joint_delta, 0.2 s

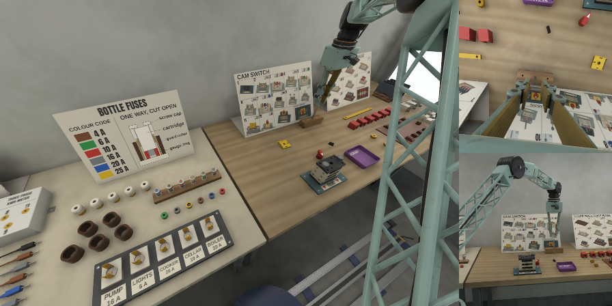R joints -4 46 64 0 70 140, 982 72 164, 0 0 -100, -69 72 0, 28. Torso joints 22. Base. Camera 55 238 602, 65 24 -72, 35 -94 0

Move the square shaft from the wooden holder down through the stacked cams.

R500504511500484500500 B500500500
